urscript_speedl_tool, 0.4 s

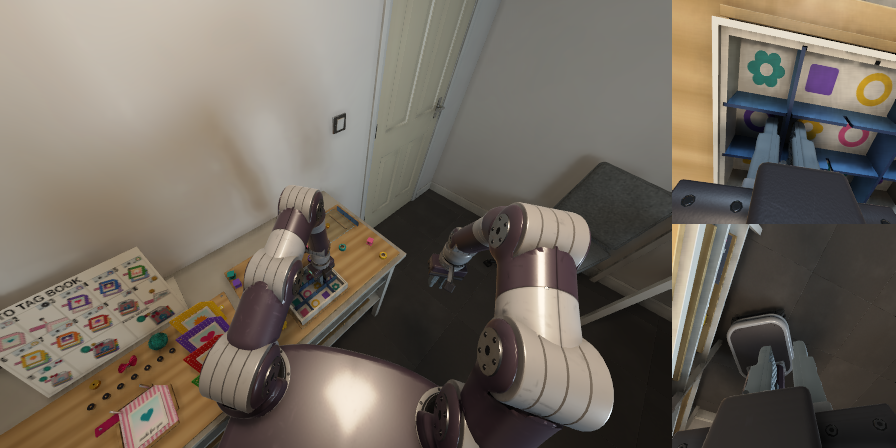R 332 690 359, 0 100 0, 98 0 -21, 20. L -56 841 455, 0 100 0, -75 0 -66, 14. Base. Camera 1712, 0 74 67, 100 0 0

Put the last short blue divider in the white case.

speedl(in_tool([0.000, 0.000, 0.000, 0.00, 0.00, 0.00]), a=5) # right
rq_move(201) # right
speedl(in_tool([0.001, -0.001, -0.141, 0.01, -0.01, 0.00]), a=5) # left
rq_move(193) # left
set_base([0.000, 0.000, 0.000])
